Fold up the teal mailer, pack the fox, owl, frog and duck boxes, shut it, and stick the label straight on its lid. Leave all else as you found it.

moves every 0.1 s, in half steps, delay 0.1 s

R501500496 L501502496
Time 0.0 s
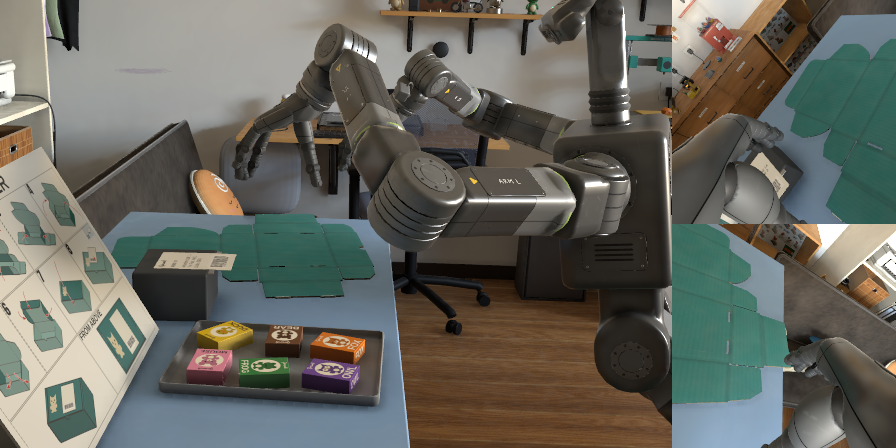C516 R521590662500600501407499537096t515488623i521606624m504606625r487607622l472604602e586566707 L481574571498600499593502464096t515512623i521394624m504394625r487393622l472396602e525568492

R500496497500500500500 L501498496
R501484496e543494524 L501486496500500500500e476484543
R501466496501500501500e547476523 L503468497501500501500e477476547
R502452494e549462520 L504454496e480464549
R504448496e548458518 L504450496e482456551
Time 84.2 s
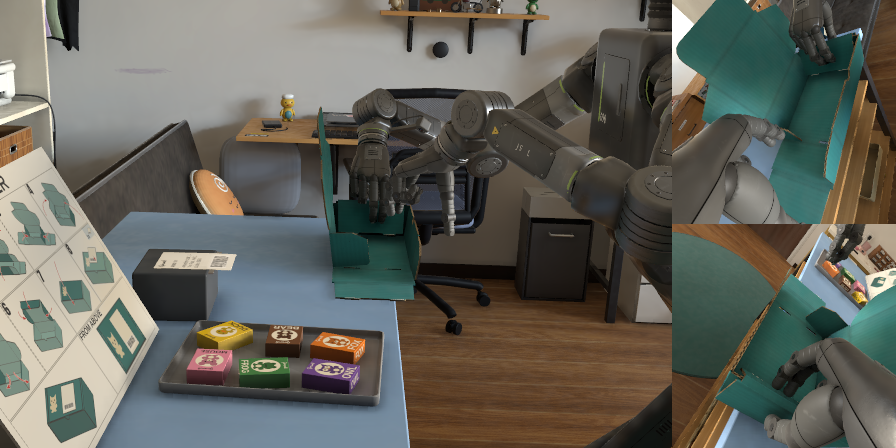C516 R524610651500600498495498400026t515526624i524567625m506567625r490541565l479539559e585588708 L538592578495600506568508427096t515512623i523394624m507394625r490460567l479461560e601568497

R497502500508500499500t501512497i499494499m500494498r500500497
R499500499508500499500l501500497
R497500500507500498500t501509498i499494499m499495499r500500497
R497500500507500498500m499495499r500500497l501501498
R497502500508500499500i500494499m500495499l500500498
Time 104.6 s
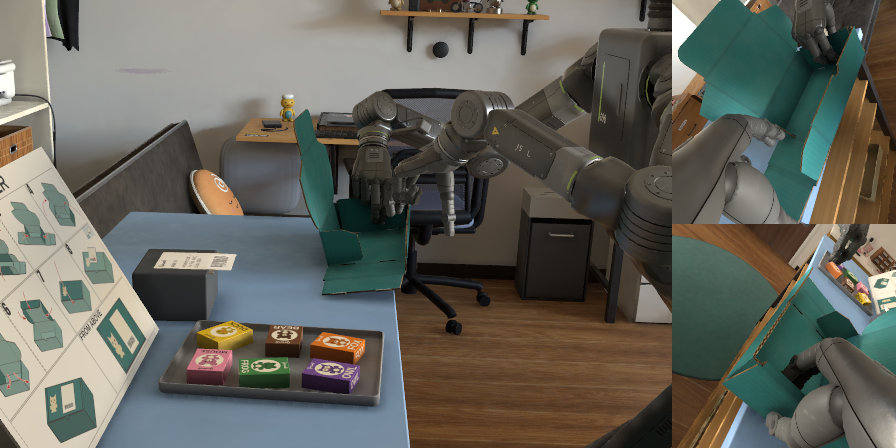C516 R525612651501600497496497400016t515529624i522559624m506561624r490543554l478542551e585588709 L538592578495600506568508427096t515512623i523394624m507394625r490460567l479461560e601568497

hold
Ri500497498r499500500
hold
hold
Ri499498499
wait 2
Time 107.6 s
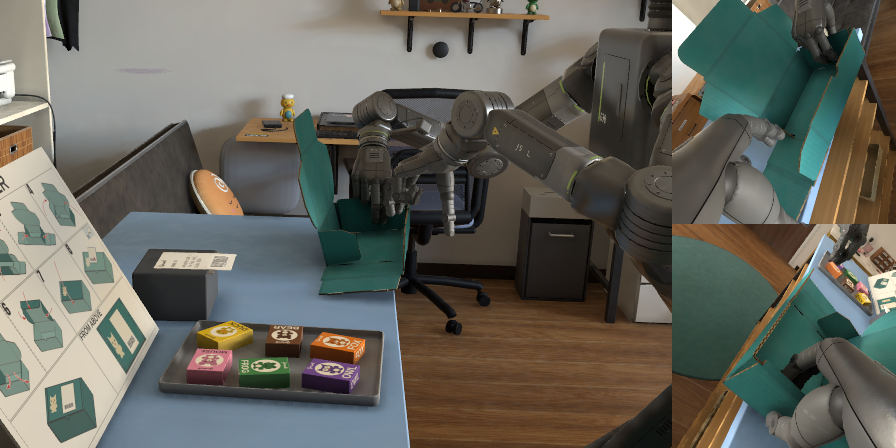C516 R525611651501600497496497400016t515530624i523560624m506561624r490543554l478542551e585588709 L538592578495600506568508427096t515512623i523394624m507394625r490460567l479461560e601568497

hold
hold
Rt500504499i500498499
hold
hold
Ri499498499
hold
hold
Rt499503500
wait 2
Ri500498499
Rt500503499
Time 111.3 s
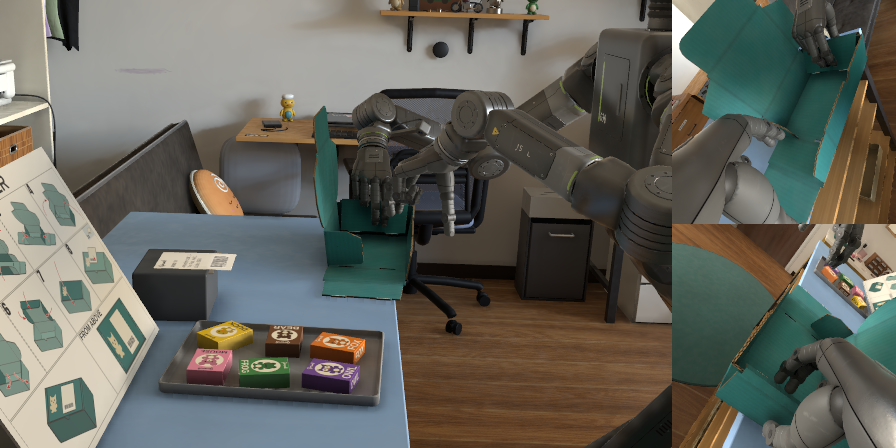C516 R525612650501600493496493400038t515520624i524575625m506572625r490541565l478540557e586589709 L538592578495600506568508427096t515512623i523394624m507394625r490460567l479461560e601568497

Ri500498500l501500501
hold
Ri500498500l500500501
Rm500499500
Rl500499501
Rt500502500i500498500
Rt501506499i500496499m500498499r500500498l501500499
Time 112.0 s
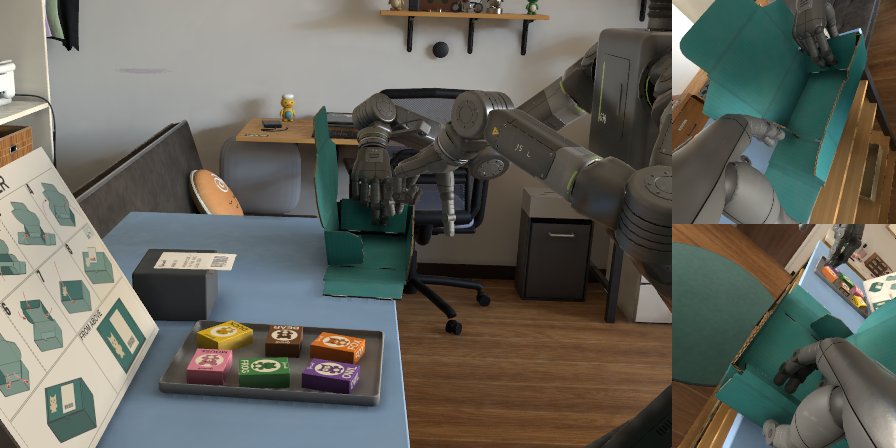C516 R525612650501600493496493400036t515521624i524572626m506572625r490541566l478539559e586589709 L538592578495600506568508427096t515512623i523394624m507394625r490460567l479461560e601568497

Rt501507499r500500497l501500497
Ri499496499m500497499
Rt500503500m500499501r500500497l500500498
Rt500501500i500498500r500500497l500500498
Ri500499500l500501498
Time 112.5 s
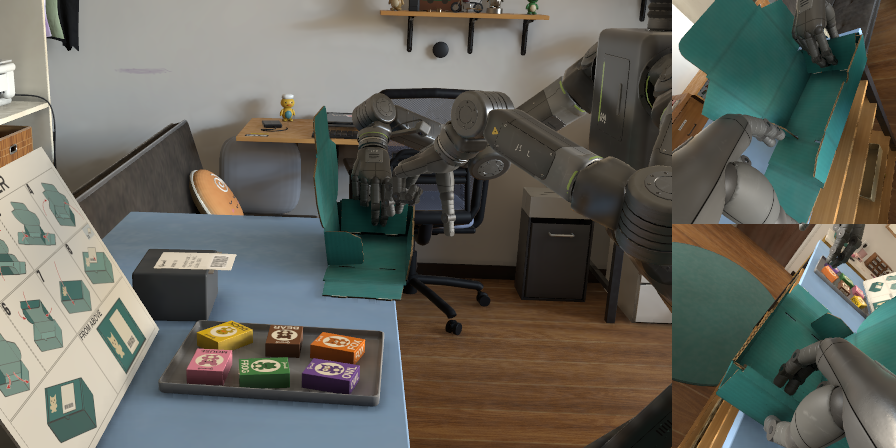C516 R525612651501600493496493400030t515525624i523570625m506570625r490540562l479539556e586589709 L538592578495600506568508427096t515512623i523394624m507394625r490460567l479461560e601568497

Rr500501499l500501499
Rt499500500r500501501l500500501
hold
Rr500500502l500500502
hold
Rr500499502l500500502
hold
Rt500499500m500501500
hold
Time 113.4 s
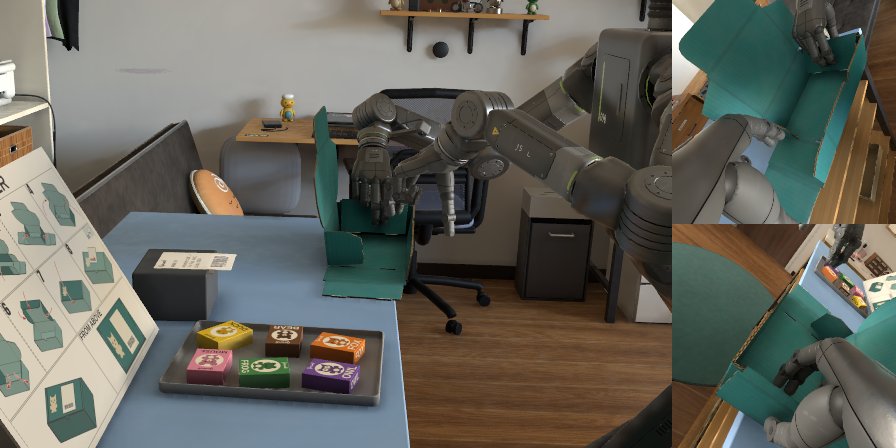C516 R525612650501600493496493400031t515524624i523570625m506570625r491540564l478540558e586589709 L538592578495600506568508427096t515512623i523394624m507394625r490460567l479461560e601568497

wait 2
Rr499500501
Rt501507499i500496500m500497499
R499502501497500500500t502520495i499490498m500491497r500501499l501500499
R497500503496500502500t502523493i499488497m499489496r500500497l501500498
R499500504494500500500t502522493i499488497m499491497r500500497
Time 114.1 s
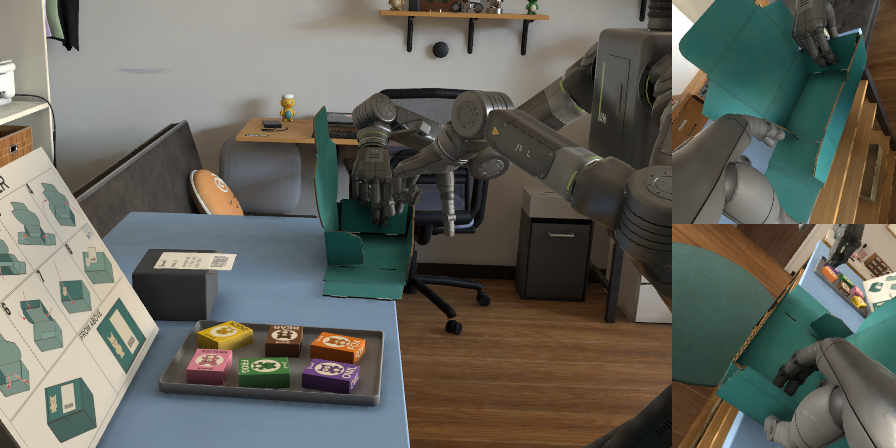C516 R525612651501600493496493400025t515527624i523567625m506567624r490540564l478540558e586589709 L538592578495600506568508427096t515512623i523394624m507394625r490460567l479461560e601568497

R497500503494500500500t501519494i499490497m500494498r500500497l500500498
R499500504494500500500i499489497m500495499r500500497l500500498
R497500503494500500500t500517494i499487496m500495499r500501497l500501498
R497500503494500500500t500517493i498486495m500493498l500501498
R497500503t500519492i498485495m500492497
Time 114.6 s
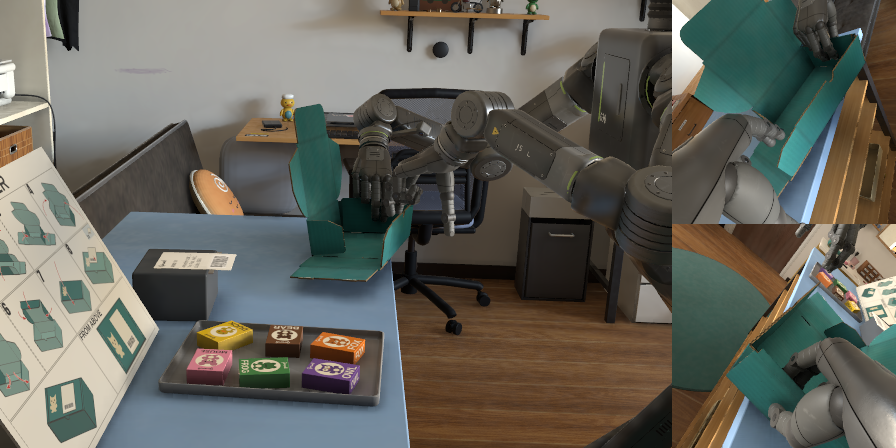C516 R525611652500599488496488401007t516538622i523561624m506558622r490541559l478540554e588590710 L538592578495600506568508427096t515512623i523394624m507394625r490460567l479461560e601568497

R497500503497500500500t500520492i498485495m500491497r500500499
Rt501521492i498485495m499491496l500500499
R497502497t501522490i497485494m499490495
Rt501524489i497483493m499488494r500501499
Rt502525489i497482493m499487494l501501499
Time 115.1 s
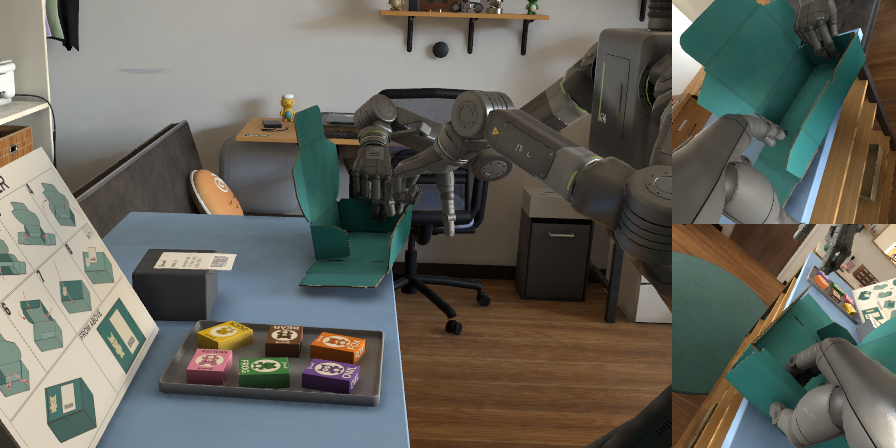C516 R525611653500599486496486401004t516539622i524559625m506557622r490542558l478541553e589590711 L538592578495600506568508427096t515512623i523394624m507394625r490460567l479461560e601568497

hold
Rt502527487i496482492m499486492r500500499
hold
hold
Ri498480491m503485491l500500499
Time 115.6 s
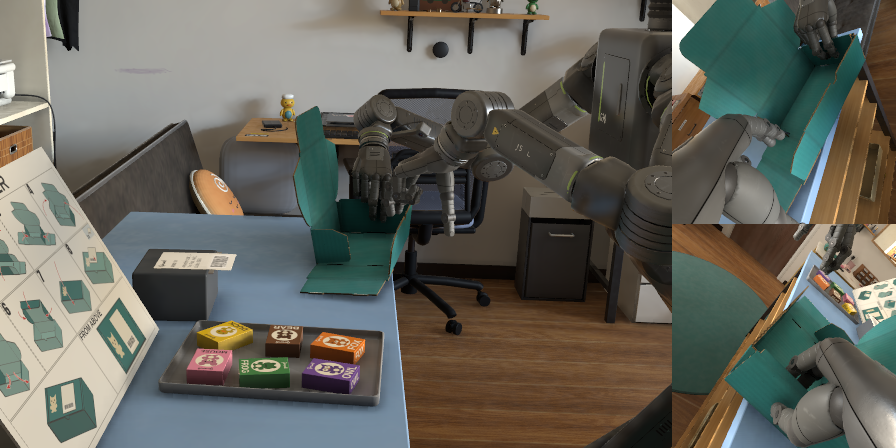C516 R525611652500599486496486401003t514540622i522559625m502556623r490543557l479542552e589590710 L538592578495600506568508427096t515512623i523394624m507394625r490460567l479461560e601568497

hold
hold
hold
hold
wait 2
Rt502527487m504485491r500500499
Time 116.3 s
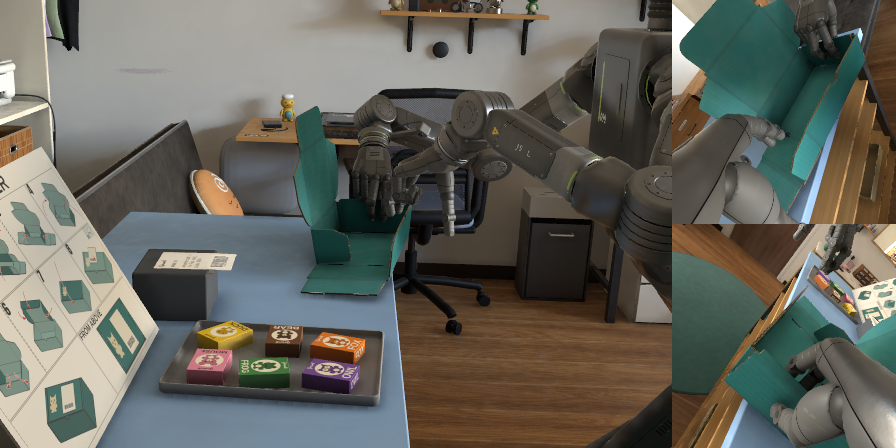C516 R525611652500599486496486401003t514539622i524558625m501555622r490543556l478542551e589590710 L538592578495600506568508427096t515512623i523394624m507394625r490460567l479461560e601568497

hold
hold
hold
hold
hold
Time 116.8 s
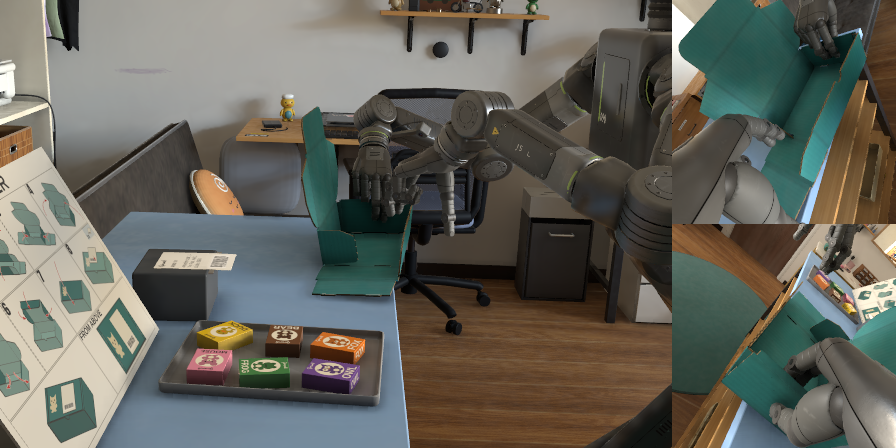C516 R525611653500599486496486401003t515539622i524558625m506556623r490543556l478542551e589590710 L538592578495600506568508427096t515512623i523394624m507394625r490460567l479461560e602568497

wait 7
Ri496482492m499484490
hold
Rt501526488m499483489
hold
hold
hold
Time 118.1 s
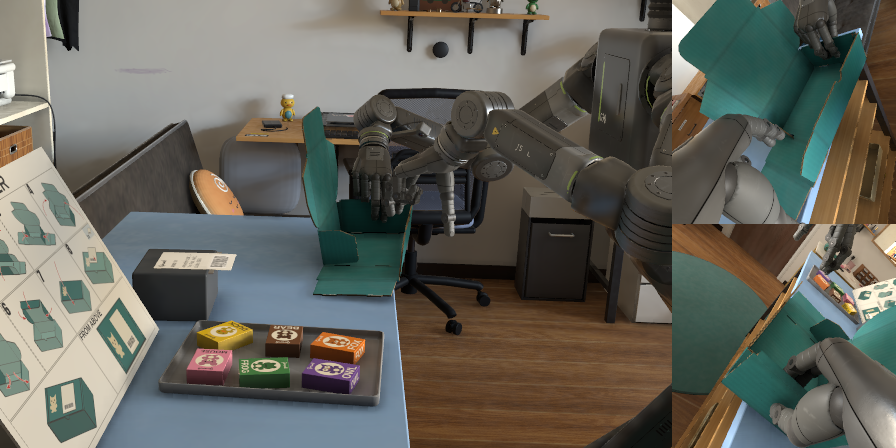C516 R525611652500599486496486401003t515539622i524557625m507556623r490543556l478542551e589590710 L538592578495600506568508427096t515512623i523394624m507394625r490460567l479461560e601568497

hold
hold
hold
hold
R499502499494498500500
R497504500489500501500t500521491i497487494m497486491
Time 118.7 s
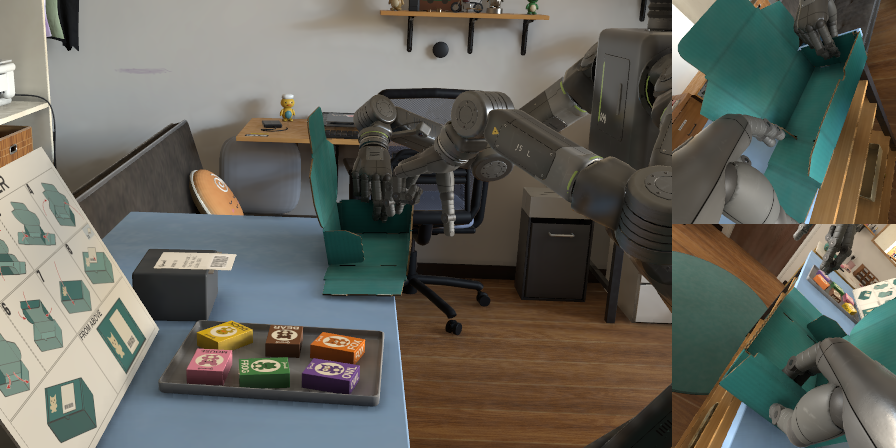C516 R525611652500599486496486401003t515538623i524557625m508556623r490543556l478542551e589590710 L538592578495600506568508427096t515512623i523394624m507394625r490460567l479461560e601568497

R499504501487500499500t499516494i497490495m497488492
R499504501489500501500t499513495i497491496m497490493
R497508500t499512496i498493497m498491494
R497512497t500510497i499494498m500492495
R497514497t500509497m500493496
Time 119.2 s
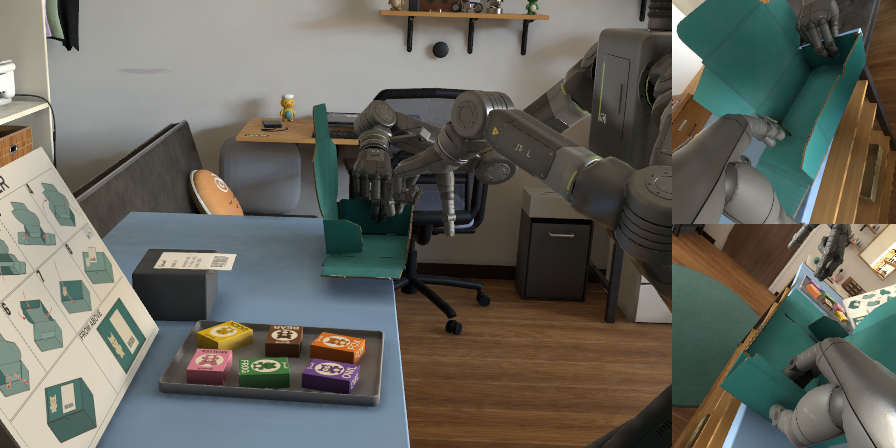C516 R525612653498598478497478403004t514537623i523557624m505556622r490543555l478542550e591592711 L538592578495600506568508427096t515512623i523394624m507394625r490460567l479461560e601568497

R497518497501500499500i499495498
R499522499503500497500m500494497
R499526499t500509498i499496499
Rm500495498
Rt502511497m500499501
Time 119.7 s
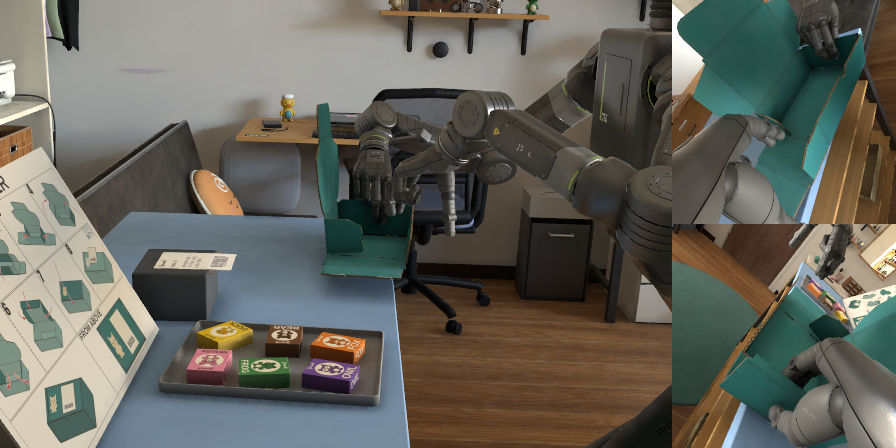C516 R525612653497598479497478402005t515536623i523557624m506555622r490543554l478542550e591592711 L538592578495600506568508427096t515512623i523394624m507394625r490460567l479461560e601568497

hold
hold
hold
hold
hold
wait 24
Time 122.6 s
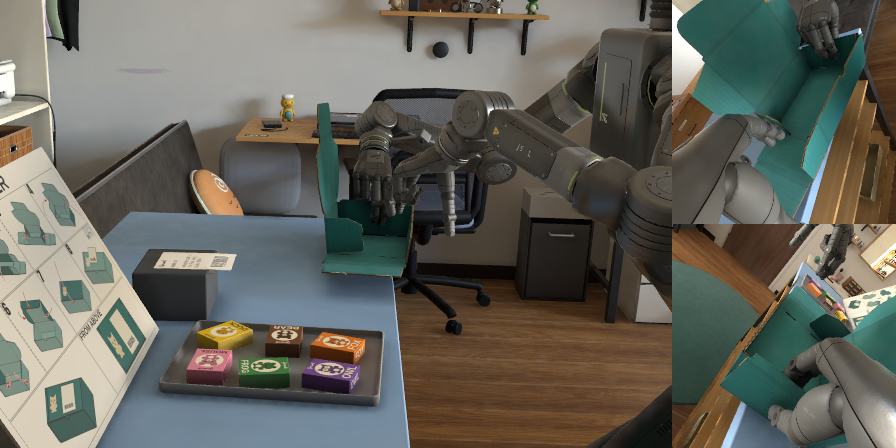C516 R525612653497598479497479402005t515537623i523557625m506556624r490543554l478542550e591592711 L538592578495600506568508427096t515512623i523394624m507394625r490460567l479461560e601568497

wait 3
R497518497502500494500 L484504521499514501500t500491501i500509501m500504500
R497512497505500494500 L473506543497530503500t500485501i500514501m500510500
R497506495508500494500 L465506557496538504500t500484501i500515501m500512500
R497504495510500495500 L464506556496538504500t500487500i500513500m500512500
R498504493511500496500t501512496i499493498m500496498 L467506556496538504500t500488500i500512500m500512500
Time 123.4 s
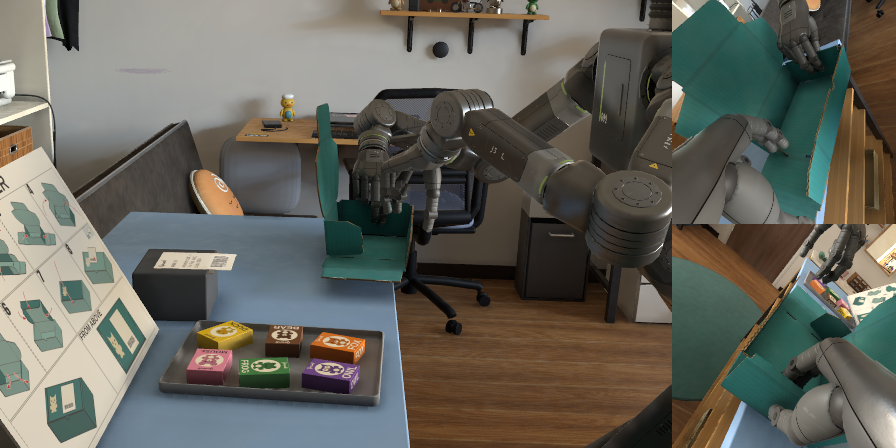C516 R525612652498598483497482402005t515537623i523557625m506557624r490543555l478542550e590591710 L533593587494600505552508415074t515497624i523410625m506405625r490460567l479461560e594571503

R499504492513500498500 L469506556496538504500t500493500i500505500m500512500
R504504493510500498500 L469506556495538506500t500497500m500501500
R508504494505496497500 L469508556495538506500t500494500i500503500m500501500r500500498l500500499
R510504498 L468518560496538504500t500499500i500502500m500502500r500500499l500500499
R508504497500494497500 L468532563496536504500t500497500i500504500m500505500l500500501
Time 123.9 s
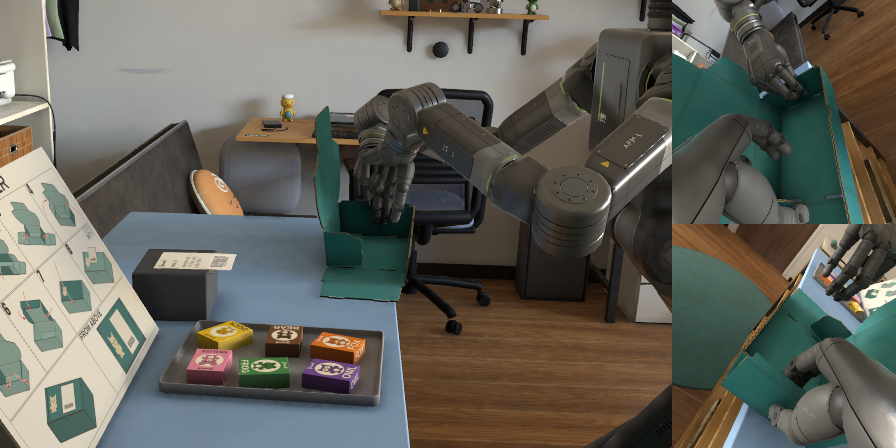C516 R526612652500599490498490401005t515537623i523557625m507557624r490543555l478542551e588590710 L526594602491600503521505402054t515486624i523419625m506414625r490460566l479461559e580573517

R505504497 L471544563495534506500m500505500l500500501
R503504497500498500500 L475550555495530506500m500505500
L483558538497520503500t500497500i500501500m500501500
L490564518499510501500t500492500i500504500m500503500r500499498l500500498
L496566502t500499500i500501500m500501500r500499500l501500500
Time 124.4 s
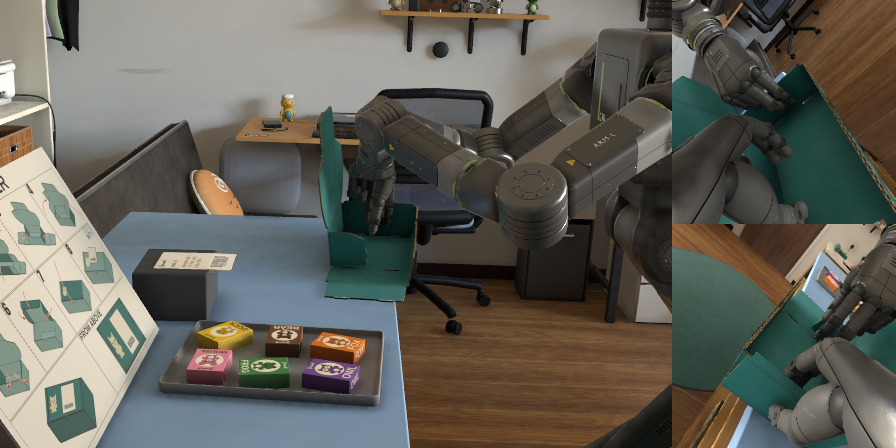C516 R527612652500599489500489401005t515537623i523557625m507556624r490543555l478542551e589590710 L520606615488599502496502400047t515483624i523422625m506420625r490460566l479461560e571575533

L497560497t500502500r500500501
L499552499l500500501
L497540497
L499532499t500501500
L499528499
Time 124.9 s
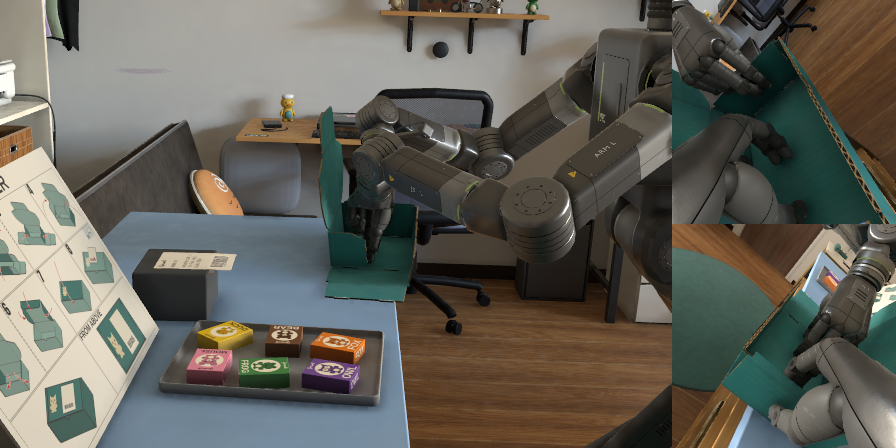C516 R527612652500599490500490401005t515537623i523557625m507556624r490543555l478542551e589590710 L520618615488599502495502400046t515484624i523423625m506422625r490460566l479461560e574581535

L498528496i501499500
hold
Li501497501
hold
Lt500499501
R497504497501508499500
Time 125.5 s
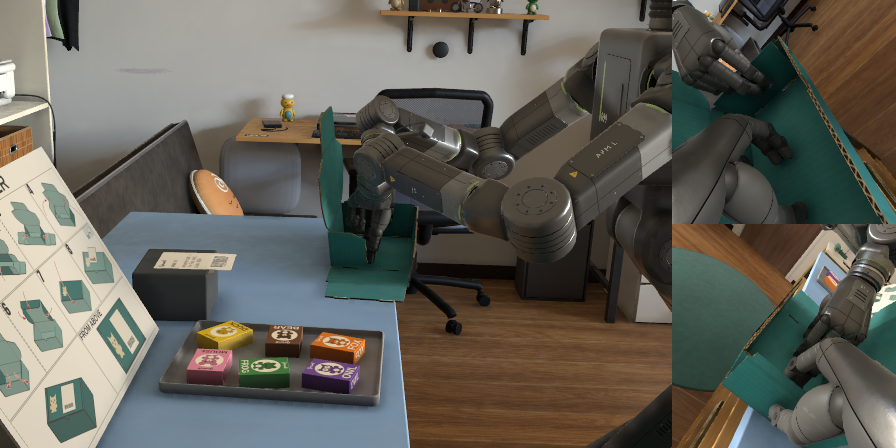C516 R528612652500599490500490401005t515537623i523557625m507556624r490543555l478542551e588590710 L520618616487599502495502400047t515485624i524424625m506422625r490460566l478461560e574581535

R498502496504520498500 Li500496501
R498502496507530498500 Lt499499501
R497502495507536498500
R496504496508534497500t503512496m499496499 Li501495500
R496504496512526495500
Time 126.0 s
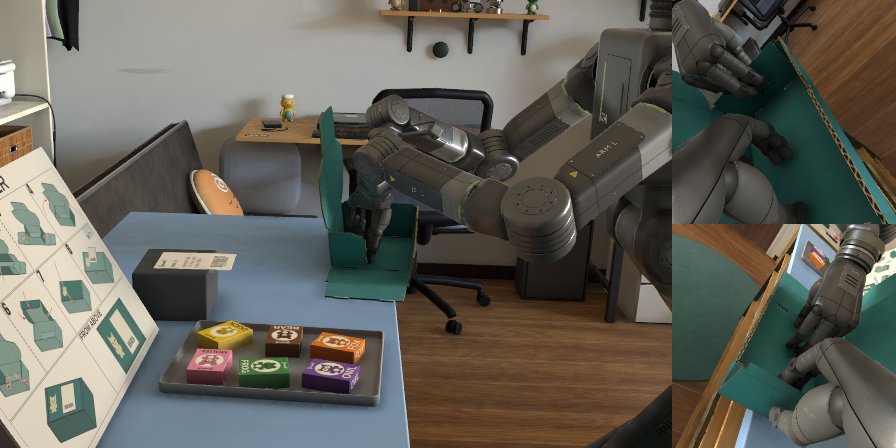C516 R528612651498600494479494402005t514536624i523555625m507557624r490543556l478542551e591592711 L520618616487599502496501400046t515484625i523424626m506422625r490460566l478461560e574581535

R496506496515520495500t505514496i500497499
R494506498515520495500 Lt499499500
R496508499511516494500
R496514499t506515495m500495498 Li500496501
R497520500
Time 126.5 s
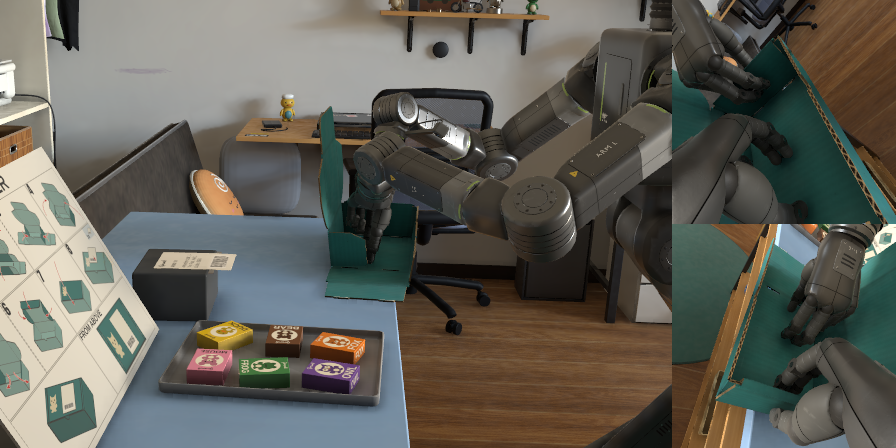C516 R528612651501600506464506407005t513535624i523554624m506557624r490543555l478542551e590591711 L520618615487599501496501400046t515484625i524422625m506422625r490460566l478461560e574581535

R496524502 Lt499500500
R496530502501502496500
R496534502t503514495
R497538503
R497544503
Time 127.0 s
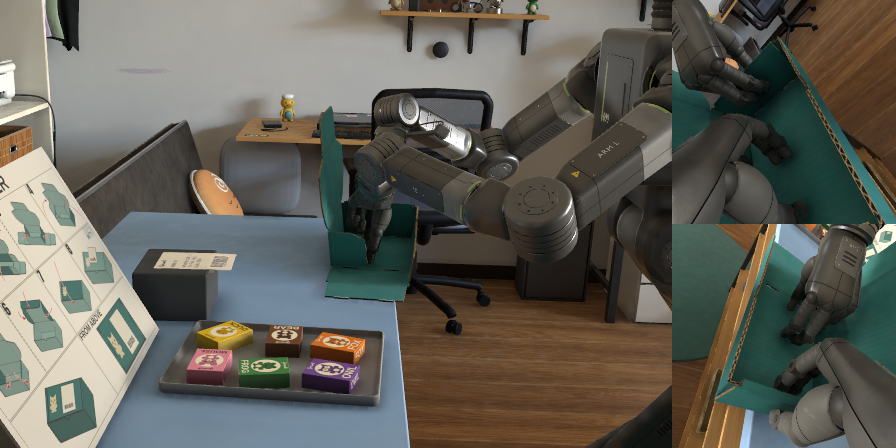C516 R527613651500600507464506407005t513534624i523553624m506556624r490543554l478542550e590591710 L520618615487599502496502400046t514484624i523423625m506422625r490460566l478461560e574581536

R499544504 Li501495501
R499544504i500499499m500497499 Lt501500500
Li502495500
hold
hold
R499544507t503515496m499499499
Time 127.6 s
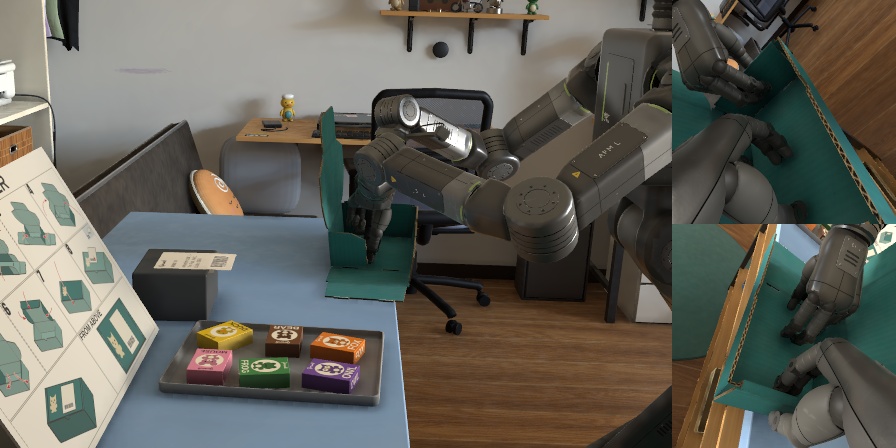C516 R527613650498600507464506407006t513533624i523552623m506555624r490543553l478542550e590591710 L520618615487599503496502400047t515484624i524422625m506422625r490460566l478461560e574581536

R501546508t503513497i500501501
R501548508t503512497 Li501496501
R501550511t503512497i500502501m501500500
R501552511t503511497
R501552514
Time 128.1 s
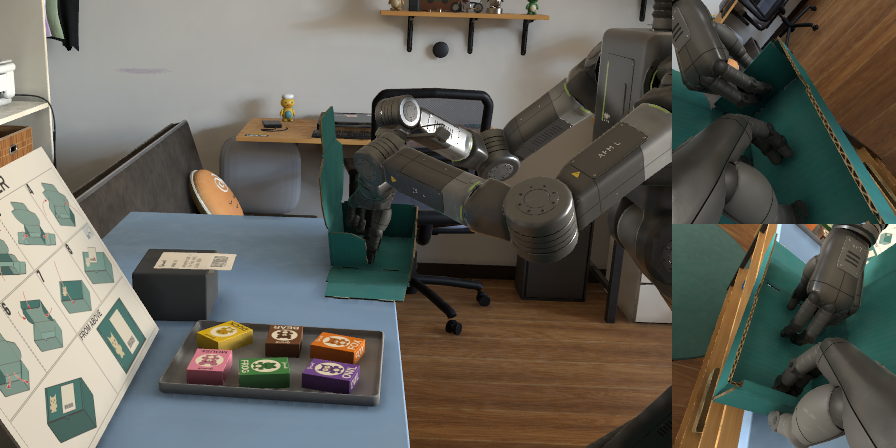C516 R527613650497600507465506407007t513532625i523553624m506555623r490543553l478542550e590591710 L520618615487599503496502400047t515484624i524422625m506422625r490460566l478461560e574581536

R494504500500500500500m499500500r499500503 L494504500500500500500
Rl500500501
Lt500501500
R500506497497502495500t502509498r500500502
hold
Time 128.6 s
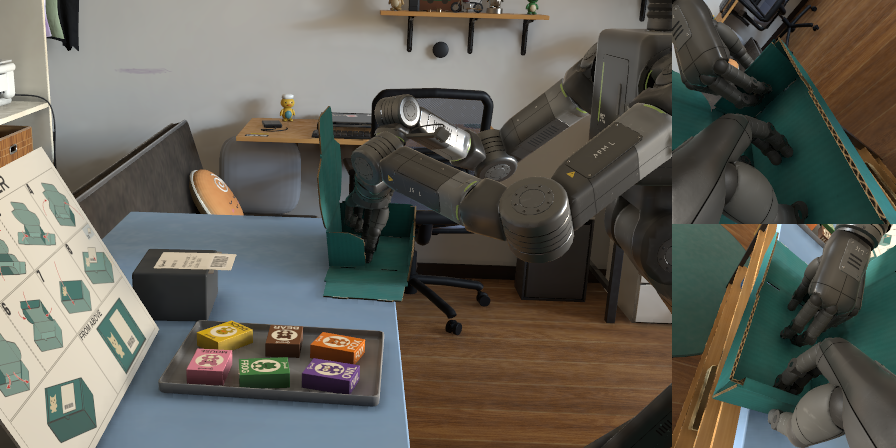C516 R526613651496600508465506407007t514534624i523554624m506557624r490543554l478542551e590591711 L519618616487599503495502400048t515484624i524421626m506422625r490460566l478461560e574581536

Rt502508498m500498499 L501508496i500498500
L500516497
R500506497497496495500t502508498 L500522497
R499506499494486489500 L504522496499496499500t500499500i501500500
R499504499491478486500 L507522495500494497500i500499500
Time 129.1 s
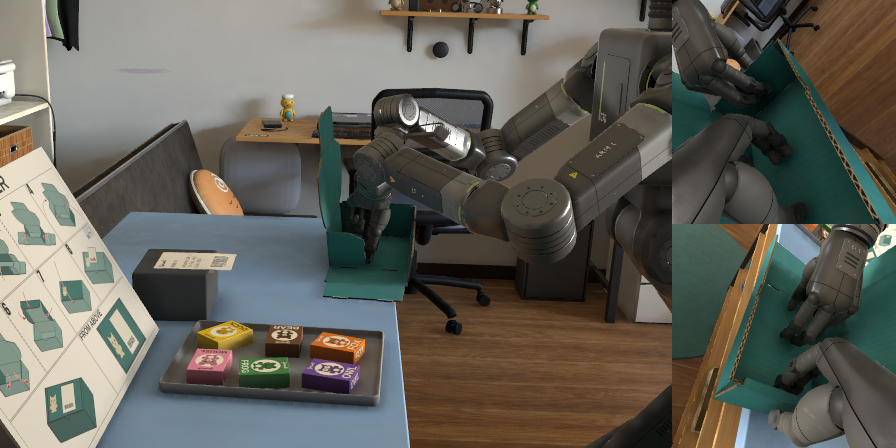C516 R526613651498600506466505406007t513534625i523554624m506557624r490543555l478542551e590591711 L519618616486599503496503400049t515485624i524420626m506422625r490460566l478461560e574581535

R499504499491476489500r500500502 L508522494500494497500t501495500i500502500m500502500r500500499l500500499
R499506499491478495500 L511522494497494497500t503491499i500505499m500504499r500500497l501500497
R499506499491478498500 L514522493497492497500t504490499m500505499
R499506499490476499500 L514520493498492496500t504492500r500500497l501499497
R499506499487470499500t501507498 L514520493500494497500t503497500m500500501r500500497l501500497
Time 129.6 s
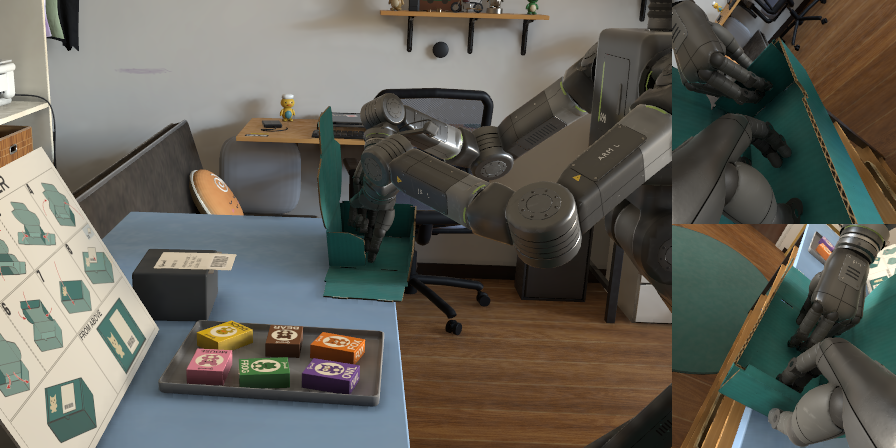C516 R527613651501600499486499401007t514534624i523555625m506556624r490543555l478542551e588590710 L521618616486599502502503400040t512479623i523422625m506426624r490460563l479461557e576582533

R499506499489470498500i500498499m500499500 L514512493499496499500t504501501i501503501m500498501r500500497l500500498
R500504497493480499500l501500501 L511494494t504503501i501502501r500499498l500499498
Rt500506498 L504470490t504504501i501500501m500498500l500499499
Rr500499501 L494438479500502497500t501510501i501493500m500492500r500500502l500500501
L492422469500500497500t500505500i500497500m500497500r500500504l501502503
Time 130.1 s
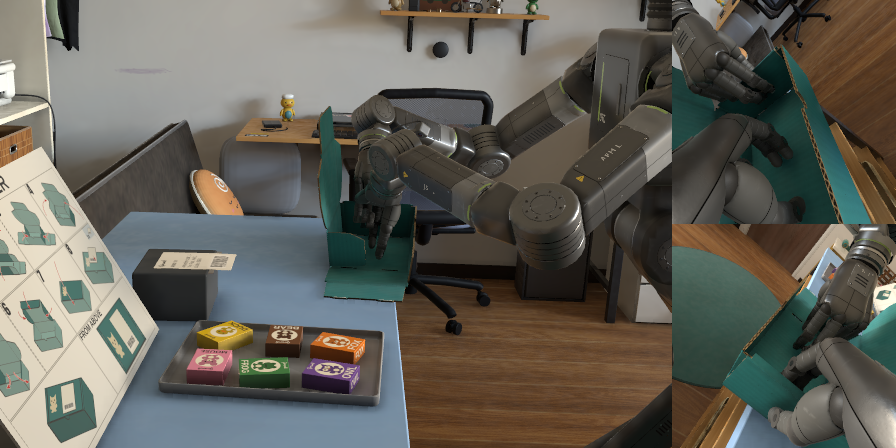C516 R527613651502600493502493400006t514535624i523556625m506556624r490543556l478542552e586589709 L523615615486599501505502400042t515480624i524424626m506424625r490459560l479460554e577582531

L495428466500494494500t500509500i500493500m500493500r500500504l501502503
L501446472500484494500t500512500i500490500m500490500r500499503l500501503
L505466473499472492500t500516500i500485500m500484500r500500502
L508476475499464492500t500518500i500483500m500483500
L508484475499460492500t500516499i500486499m500484500l500499501
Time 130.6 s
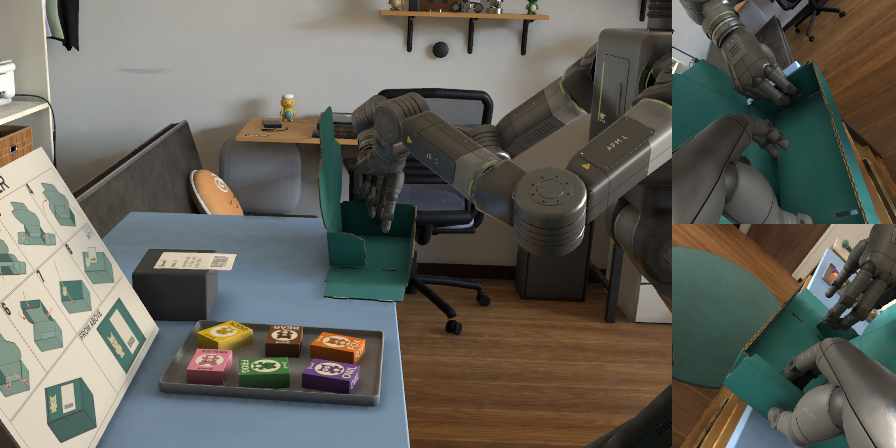C516 R527613651502600493502493400007t514534624i523556625m506556624r490543556l478542552e586589709 L524600607491600500518501402077t515499625i524407626m506407626r490459565l479462559e575576526

L509484478499460492500i500491498
L507484477499460492500
L509484478499462492500
L508484475499462492500
L509486478499460492500
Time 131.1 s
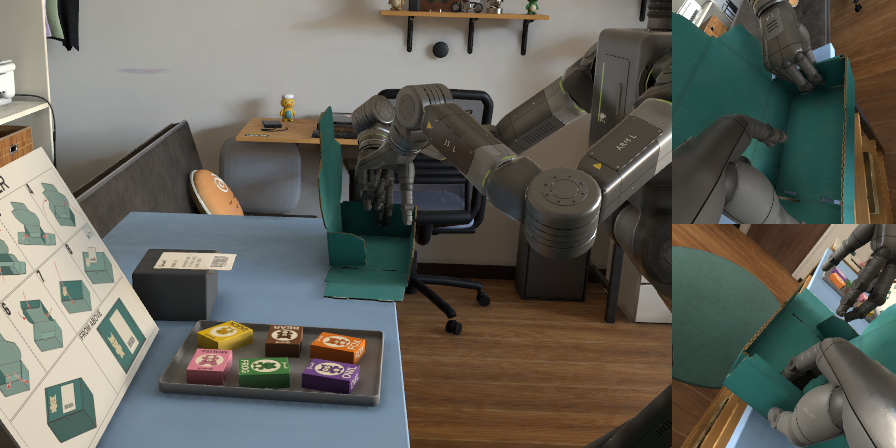C516 R527613651502600493502493400007t514534624i523556625m506556624r490543556l478542552e586589709 L527595602499600497551498414096t515512623i524398626m507394626r490460565l479461559e578574521

L506490484501460493500
L506496490500460494500
L507500493498460496500
L505502494497460495500
L504504496497460495500
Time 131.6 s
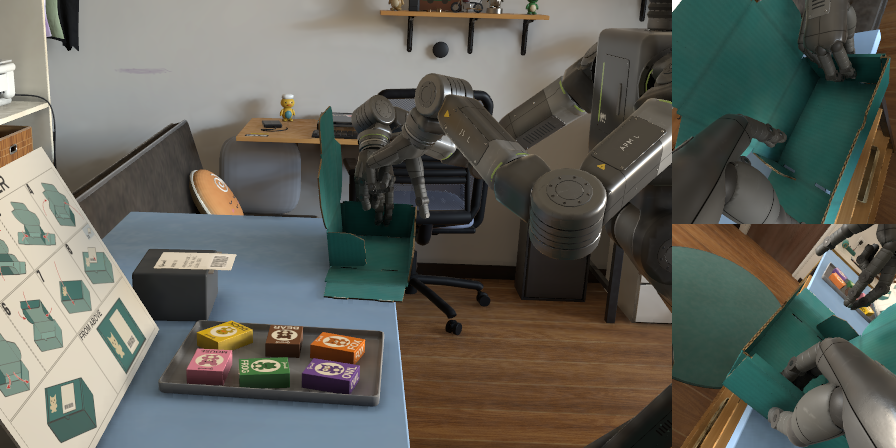C516 R527613651502600493502493400007t514534624i523556625m506556624r490543556l478542552e586589709 L530593599504600497577495437096t515512623i524398626m507394626r490460565l479461559e579574519

L504502496498460496500
L505502497498460496500
L505502497500460494500
L504502496498460496500
L504502496498462496500
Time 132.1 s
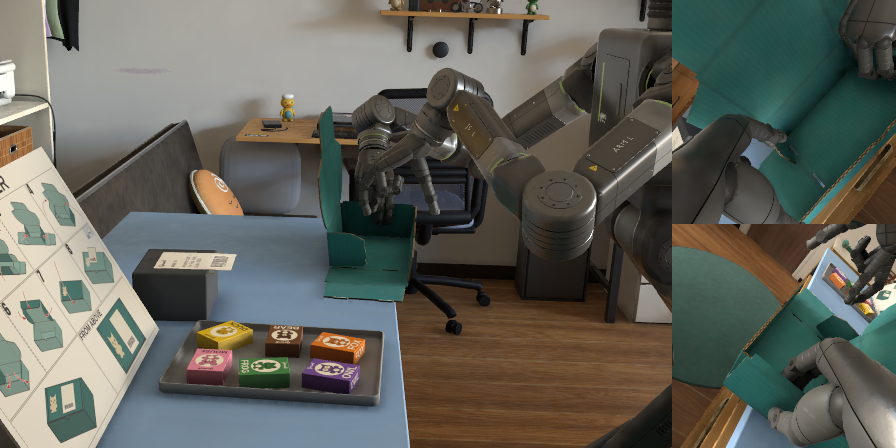C516 R527613651502600493502493400007t514534624i523556625m506556624r490543556l478542552e586589709 L531593598509600499594491468096t515512623i524398626m507394626r490460565l479461559e577576523

L504502496498462496500
L505502494497460495500e479492524
L505502494497460495500e474476517
L504502496498466496500e475468510
L500502497500480497500
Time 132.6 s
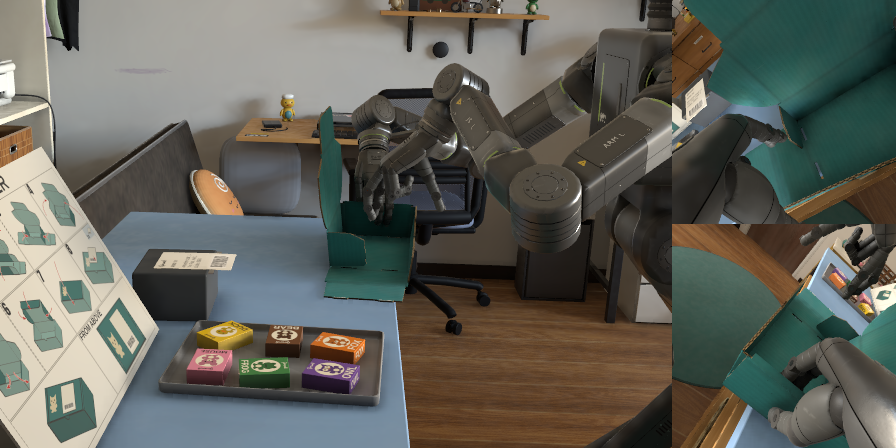C516 R527613651502600493502493400007t514534624i523556625m506556624r490543556l478542552e586589709 L533593598513599501599487502096t515512623i524398626m507394626r490460565l479461559e574575527

hold
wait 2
Lt500502500i500494498m500499500r500500501
Lt500509497i499486494m499494497r499500507l501501503
Lt499516491i498480488m499485491r497486534l500500519
Lt502519487i498477484m498483488r495449548l496473543
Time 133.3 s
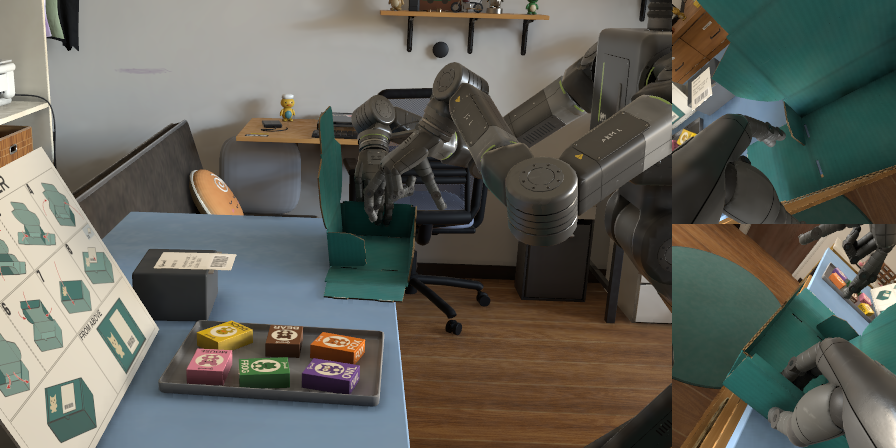C516 R527613651502600493502493400007t514534624i523556625m506556624r490543556l478542552e586589709 L534593598514599501599486508096t515515622i523393624m506392625r490460568l479461560e572572527

Lt501516487i498486488m498484487r496421532l490432534
Lt499509492i499492492m499490491r498426504l490420505
Lt497504496m499493495r502458490l495445484
Lm500497498r502484492l500479485
Ri499496498 Lt501499500i500501501m500501501r502498500l502496497
